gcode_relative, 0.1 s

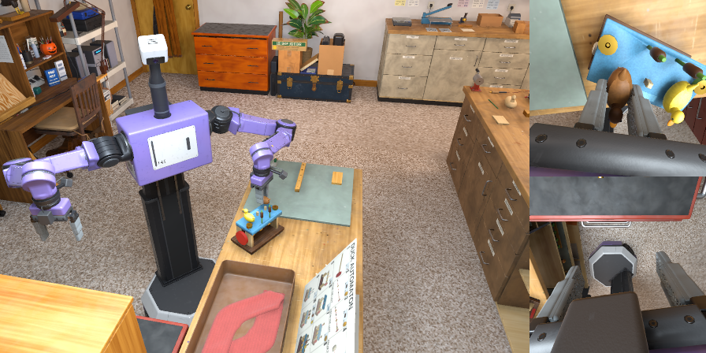R 418 -481 333, 0 0 -100, -57 -82 0, 94. L 424 230 171, 0 1 -100, 44 -90 -1, 29. Base. Camera 1488 -460 1130, -69 46 -56, 56 83 -1

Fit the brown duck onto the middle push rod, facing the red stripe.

T2 G91 G1 X3.9 Y-8.2 Z1.0 A-0.2 B-0.2 C-2.6 S18.5
